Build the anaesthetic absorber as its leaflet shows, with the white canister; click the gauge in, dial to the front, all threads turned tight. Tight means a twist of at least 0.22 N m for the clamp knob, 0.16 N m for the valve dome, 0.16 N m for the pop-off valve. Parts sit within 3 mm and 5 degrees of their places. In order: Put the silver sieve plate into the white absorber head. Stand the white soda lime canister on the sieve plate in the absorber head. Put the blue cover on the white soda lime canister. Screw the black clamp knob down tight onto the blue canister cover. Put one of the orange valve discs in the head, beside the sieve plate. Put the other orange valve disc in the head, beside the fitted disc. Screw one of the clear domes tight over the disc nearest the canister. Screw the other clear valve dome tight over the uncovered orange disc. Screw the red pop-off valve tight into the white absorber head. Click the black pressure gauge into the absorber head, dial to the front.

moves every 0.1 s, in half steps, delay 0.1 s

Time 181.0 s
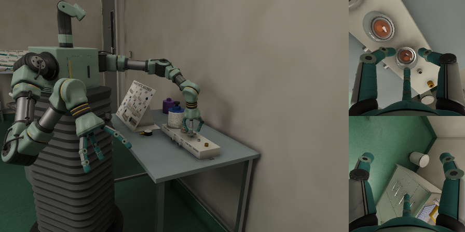C517 R452592420550585481545456422142t500418647i571541647m429541647e377595429 L533618559510598517588483544056t500536646i532482647m468482646e485536601

L496498503489400483500t500495500
Li496502500m504502500
L497496501497480496500t500495500i496502500m504502500
Lt500495500i499500500m504502500
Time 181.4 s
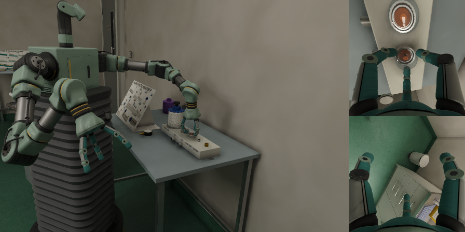C517 R452592420550585481545456422142t500418647i571541647m429541647e377595429 L533618559510598517552480583049t500532647i529484647m472484647e485539602

L497498501500502500500t500499499i497501499m502501499
L497498501502510501500t500495498i492504497m507504497
L497498501505542507500t500491496i486508495m512507495
L497496501509578514500t500489497i485508495m514508495
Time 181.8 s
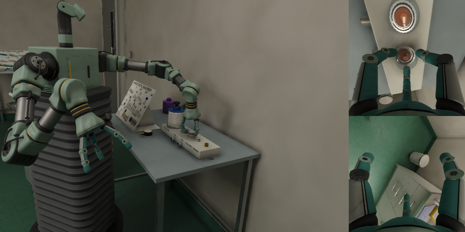C517 R452592420550585481545456422142t500418647i571541647m429541647e377595429 L533618559510598517557480580046t500530646i527484646m473485646e485538602

L499496502510610519500
L499496502513626523500i487508495
L497496501513634523500
L497496501515636523500i487510494
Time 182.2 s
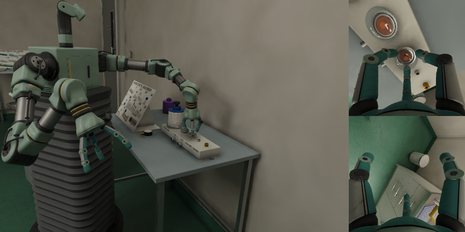C517 R452592420550585481545456422142t500418647i571541647m429541647e377595429 L533618559510598517595485529045t500529646i527484647m473485646e485536601

L496498503515638523500
L498498504517638524500
L498498504517638524500
L498498504517636524500
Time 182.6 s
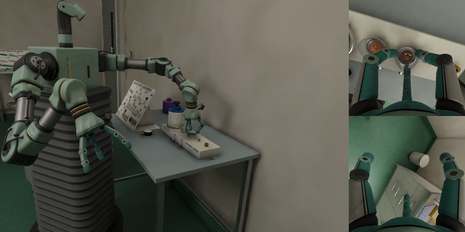C517 R452592420550585481545456422142t500418647i571541647m429541647e377595429 L533618558510598516589498455044t500529646i527484647m473486646e485534600

L498498504515636523500t500491497m514505496
L498498504515638523500
L498498504517638524500
L498498504518638523500t500492498i487512494m516506495
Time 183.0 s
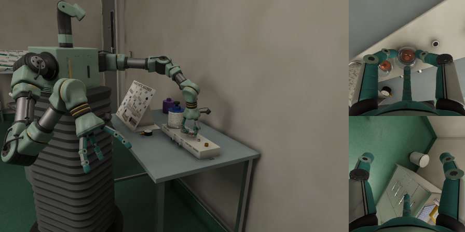C517 R452592420550585481545456422142t500418647i571541647m429541647e377595429 L533618558510598515533511406044t500528645i526483647m473485647e486531600

L497498505518638523500
L499498506518638523500
L500498504518638523500
L502500505518636523500
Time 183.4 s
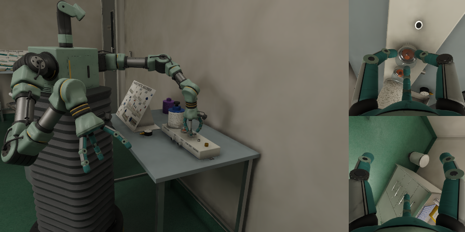C517 R452592420550585481545456422142t500418647i571541647m429541647e377595429 L532618558510598516458518411044t500528645i527483647m474484647e486530599

L502500505518636523500
L502500505518638523500
L503502504518638523500t500492498i488512494m516506493
L501502503516638522500
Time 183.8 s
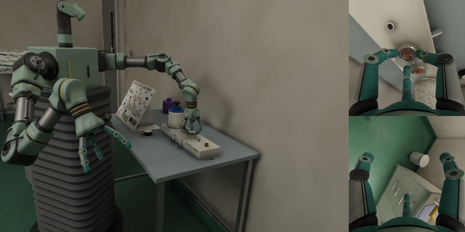C517 R452592420550585481545456422142t500418647i571541647m429541647e377595430 L532618559510598516407515465044t500530646i526485646m474485647e486528597

L501502503516638522500i489510495
L499502502516632522500
L499502502512596515500
L499502502509556509500t500489497i490508497m514505494
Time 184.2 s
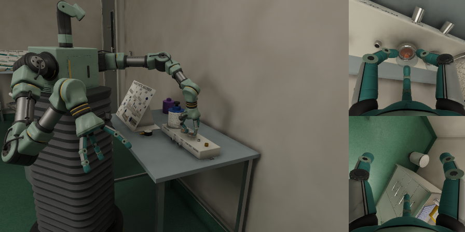C517 R452592420550585481545456422142t500418647i571541647m429541647e377595430 L533618559510598516406504535044t500531646i526486644m474485647e485527597

hold
hold
hold
hold
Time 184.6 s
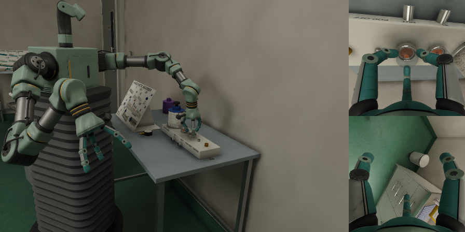C517 R452592420550585481545456422142t500418647i571541647m429541647e377595430 L533618559510598516410502545044t500531647i526486644m474486647e485527596

Lt500488496i491508498m514505494
L498502504501498498500t500494498i495504499m507503497
Lt500500501i499500500m500500501
L498500504501496498500t500502500i501499500m499499500
Lt500503500i502499500m498498500
L497500501500472496500t500504499i503499500m497498499
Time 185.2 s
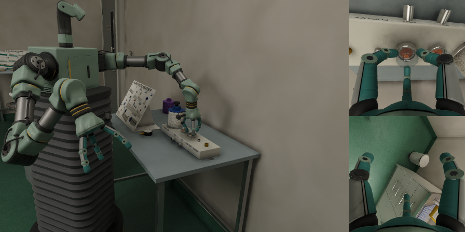C517 R452592420550585481545456422142t500418647i571541647m429541647e377595429 L533618559510598516410502544048t500533647i528485644m473485647e485527596

L497500501495434488500i502499500
L497498501490398481500m498499500
L497496501487376477500i501499501m497498500
L496496503487368477500
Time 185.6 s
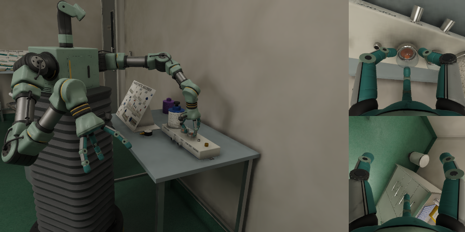C517 R452592420550585481545456422142t500418647i571541647m429541647e377595429 L533618559510598517401509509054t500537646i530484644m470483647e486528597

L496498503485364477500i501498502
L497498501485364477500
L497498501485364477500i501499501
L497498501485364477500
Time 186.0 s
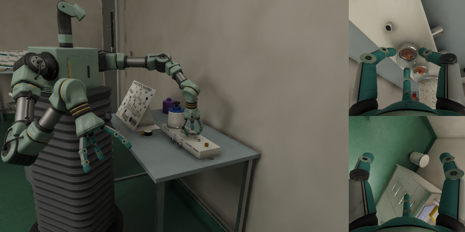C517 R452592420550585481545456422142t500418647i571541647m429541647e377595429 L533618559510598517417518447057t500537646i531482646m468482647e486529597

L497496501485362477500
L498498504486362475500m501500500
L497498501486362475500
L496498503485364477500
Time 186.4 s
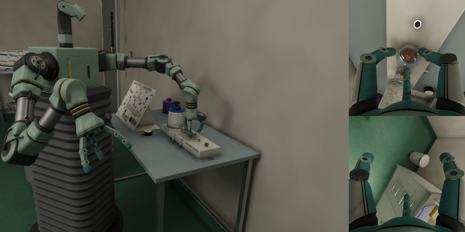C517 R452592420550585481545456422142t500418647i571541647m429541647e377595429 L533618559510598517479518404057t500537646i531482646m468482647e486530598

L497498501485364477500
L499496502485364477500
L499496502485364477500
L498498504485364477500
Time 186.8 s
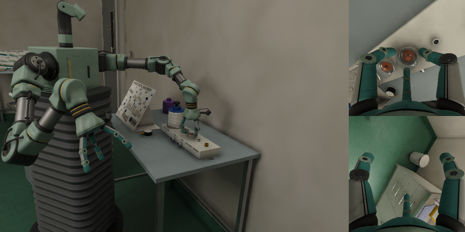C517 R452592420550585481545456422142t500418647i571541647m429541647e377595429 L533618559510598517560507420057t500537646i531482646m469482647e486533600

L496498503485362477500
L497498501487362477500
L497496501485362477500
L497498501487364477500
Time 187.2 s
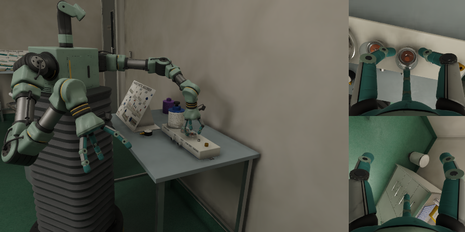C517 R452592420550585481545456422142t500418647i571541647m429541647e377595429 L533618559510598517596495474057t500537646i531482646m469482647e485534601

L497498501486364475500
L497498501486364475500
L497498501486362475500
L496498503488386480500t500496500i496502500m504503500
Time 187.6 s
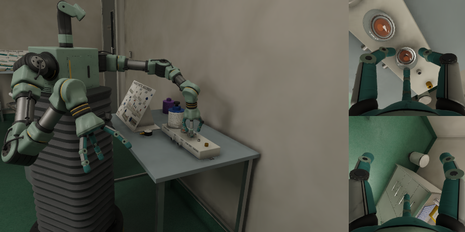C517 R452592420550585481545456422142t500418647i571541647m429541647e377595429 L533618559511598517587483547057t500537646i531482646m469482647e485537602

L499496502492428489500
Lt500496500i496502500m504503500
L497496501498490499500t500496500i496502500m504502500
L497498501t500496500i500499500m504502500
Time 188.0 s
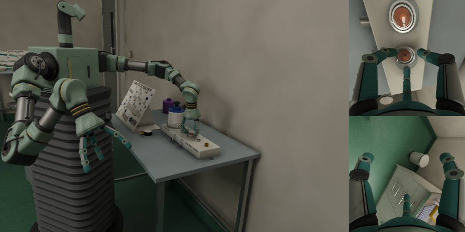C517 R452592420550585481545456422142t500418647i571541647m429541647e377595429 L533618559510598517552480583049t500533646i529484647m472484647e485539602

L497498501500502500500t500496500i500499500m501500500
L497498501503524504500t500498500i495502499m504502499
L497498501506560510500t500495498i489506496m509505496
L497498501510596516500t500491496i484509494m515508494
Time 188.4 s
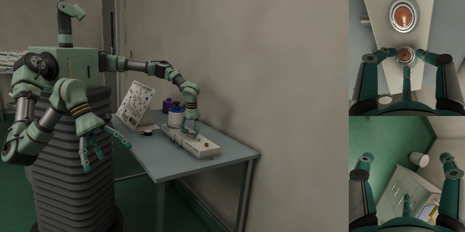C517 R452592420550585481545456422142t500418647i571541647m429541647e377595429 L533618559510598517554480582047t500530647i529484647m473484647e485539602

L497498501512620520500t500490496m516508494
L497496501513630523500m515506495
L497496501515636523500
L496496503515636523500
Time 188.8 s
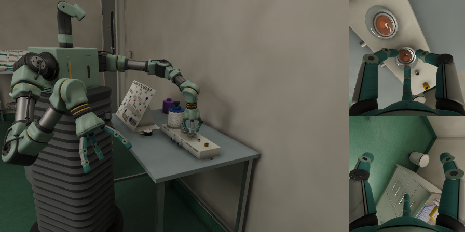C517 R452592420550585481545456422142t500418647i571541647m429541647e377595429 L533619559510598517591484538044t500530646i527484647m474486646e485537602

L498496504515638523500i485509494
L498498504515638523500
L498498504517638524500
L498498504518638523500
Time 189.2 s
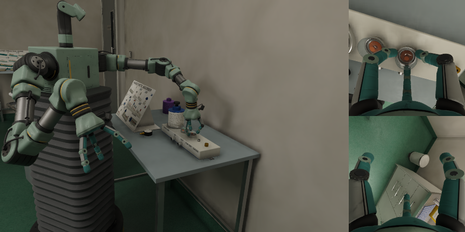C517 R452592420550585481545456422142t500418647i571541647m429541647e377595429 L533618558510598516593496464044t500529645i527484647m473486646e485534601

L498498504518638523500
L498498504518638523500
L497498505517636524500t500493499m517505494
L497498505517636524500
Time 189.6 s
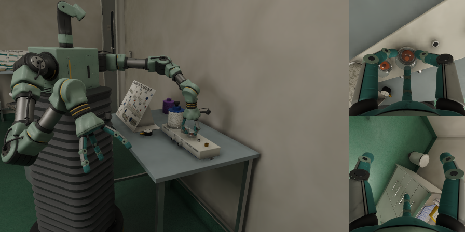C517 R452592420550585481545456422142t500418647i571541647m429541647e377595429 L533619558511598516533512406044t500528645i527484647m473485647e486531599

L499498506518636523500
L500498504518638523500
L500498504518638523500m518505493
L500498504518638523500
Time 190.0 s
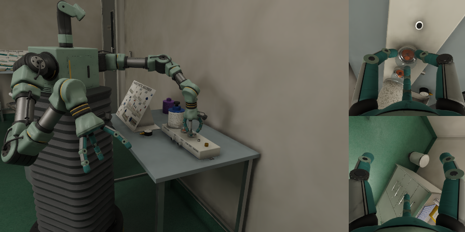C517 R452592420550585481545456422142t500418647i571541647m429541647e377595429 L532619558510598516468518407044t500528645i527484647m473485647e486530599

L502498505518638523500
L502498505518638523500
L501500503518638523500
L501500503516638522500
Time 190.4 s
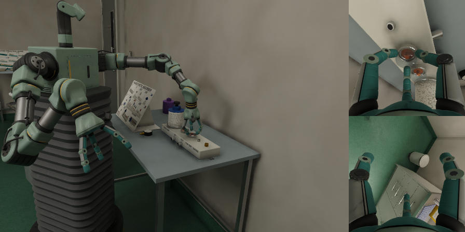C517 R452592420550585481545456422142t500418647i571541647m429541647e377595430 L532618558510598516407515465044t500530646i526485646m473485647e486528597

L501500503516638522500i488508496m518504494
L500500504515616519500
L500500504511576513500
hold
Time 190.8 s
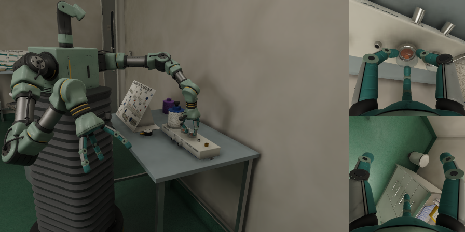C517 R452592420550585481545456422142t500418647i571541647m429541647e377595430 L533618558510598515404506529044t500531647i526486645m473485647e485527597

Lt500489496i488505497
hold
hold
L499500502503498499500t500492497i491504498m513504495
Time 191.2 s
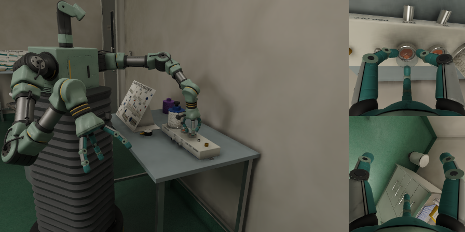C517 R452592420550585481545456422142t500418647i571541647m429541647e377595430 L533618559510598516410502544044t500530646i526486644m473485647e485527597

L499500502503496499500t500497500i497502500m505501499
Lt500501500i500500501m499500500
L499500502501488498500t500502500i501499501m498499500
L498500504497454492500t500503500i502498500m497498500
L498500504492414485500t500504500i503498500m497498500
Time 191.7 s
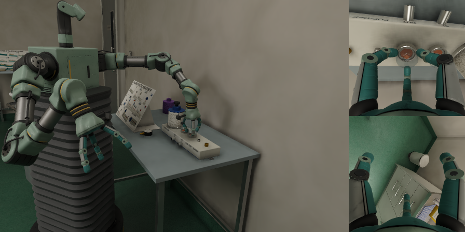C517 R452592420550585481545456422142t500418647i571541647m429541647e377595429 L533619559510598516409502541048t500533647i528486645m472485647e486527596

L498498504489384478500
L497498501487368477500i501499500m497498500
L497496501485364477500i500499501
L497496501485362477500i501498501m499499499
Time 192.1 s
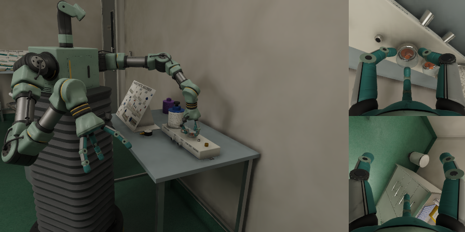C517 R452592420550585481545456422142t500418647i571541647m429541647e377595429 L533619559510598517403513481055t500536647i530484645m468483647e486528597

L497496501486362475500
L496498503486362475500
L497498501486362475500
L497498501485362477500
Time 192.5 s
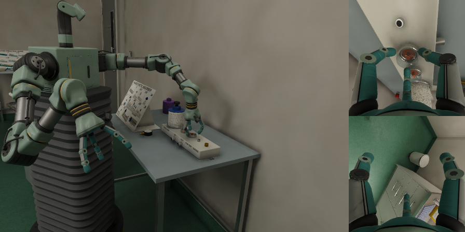C517 R452592420550585481545456422142t500418647i571541647m429541647e377595429 L533619559510598517446520419056t500536647i531482646m468482646e486530598

L497498501485360477500
L496498503485360477500
L498498504486360475500
L499496502486362475500
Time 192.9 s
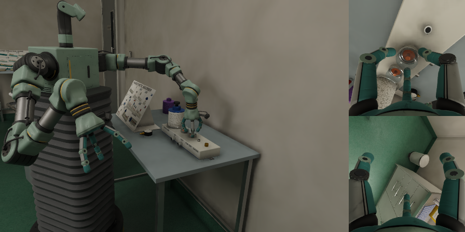C517 R452592420550585481545456422142t500418647i571541647m429541647e377595429 L533619559510598517520515403056t500536647i531482646m468482646e486532599

L499496502486362475500
L497496501486362475500
L496498503486362475500
L497498501485362477500
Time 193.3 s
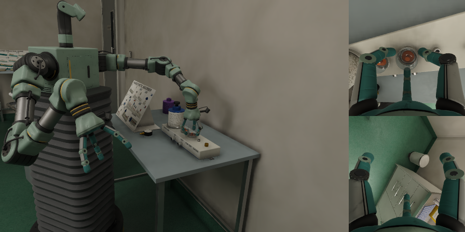C517 R452592420550585481545456422142t500418647i571541647m429541647e377595429 L533619559510598517583501444056t500536647i531482646m468482646e485534600

L497498501483362476500
L497498501483360476500
L497498501486360475500
L497496501486360475500
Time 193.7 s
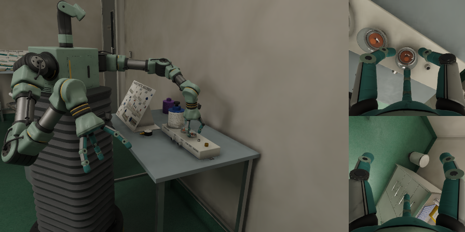C517 R452592420550585481545456422142t500418647i571541647m429541647e377595429 L533619559510598517599489507056t500536647i531482646m468482646e485536601

L499496502485362477500
L496498503485362477500e499512497
L498498504485362477500
L496498503487368477500t500495499i497501500m504501500
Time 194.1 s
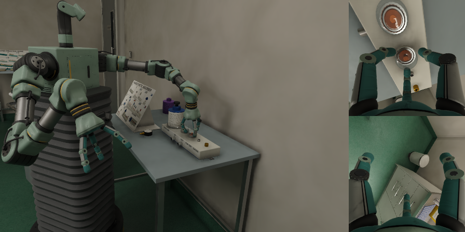C517 R452592420550585481545456422142t500418647i571541647m429541647e377595430 L533619559510598517557480580056t500536647i531482646m468482646e485538602

L497498501490404484500t500494499i496502500m504502500
hold
L499498502497480496500t500496500i497502500m504502500
Lt500501500i501499500m504502500
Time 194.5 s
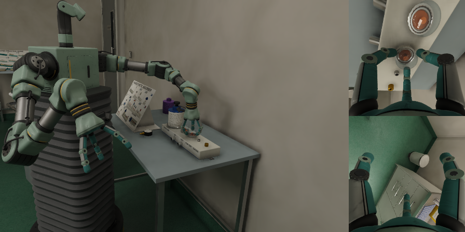C517 R452592420550585481545456422142t500418647i571541647m429541647e377595430 L533619559510598517509482598048t500531646i529484646m472484646e485540602

L497496501500502500500m504502500
L497496501502510501500t500498500i497501500m502501500
L497496501503542506500t500493499i491504498m507504498
L497498501507578513500t500489497i486508496m512507495
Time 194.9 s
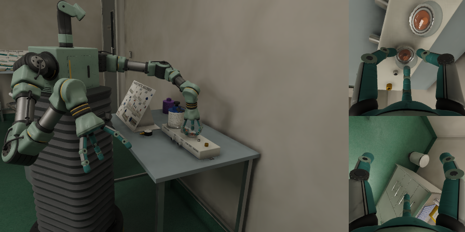C517 R452592420549585481545456422142t500418647i571541647m429541647e377595430 L533619559510598517511482598047t500531646i529484646m473485647e485539602

L497498501510610519500t500489496i486508495m514507494
L497498501514626521500
L497496501515634523500i487508495m514506495
L497496501515636523500m513506496
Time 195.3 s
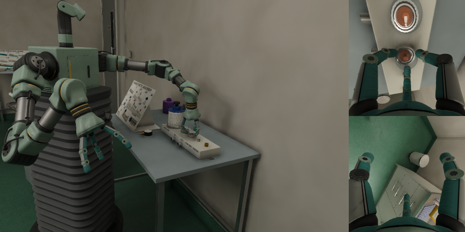C517 R452592420550585481545456422142t500418647i571541647m429541647e377595430 L533619559510598517564481574044t500530646i527484646m474486645e485537602

L496496503515636523500m513505496
L496498503515638523500
L498498504517638524500
L498498504517638524500
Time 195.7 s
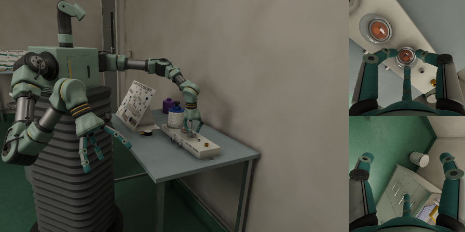C517 R452592420550585481545456422142t500418647i571541647m429541647e377595430 L533619558511598516599488508044t500529646i528484647m474486645e485534601

L498498504517638524500
L498500504518638523500
L498500504518638523500
L497500505518638523500t500492498i486509494
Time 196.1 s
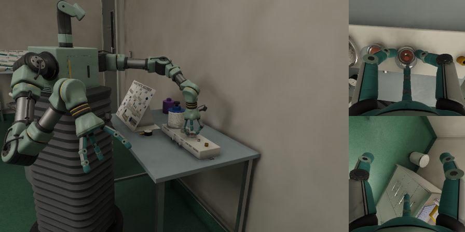C517 R452592420550585481545456422142t500418647i571541647m429541647e377595430 L533619558510598516578502437044t500528645i527484647m473485646e486532599

L497500505517636524500
L499500506517636524500m515506495
L499500506517638524500
L499498506516638522500
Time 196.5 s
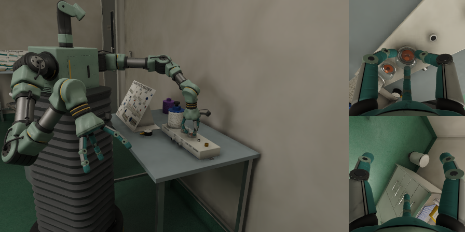C517 R452592420550585481545456422142t500418647i571541647m429541647e377595430 L533619558510598516513515402044t500528645i527483647m473485646e486530598

L499498506516638522500t500493499m517506495
L499500506518638523500
L502500505518638523500
L502500505518638523500m517505493
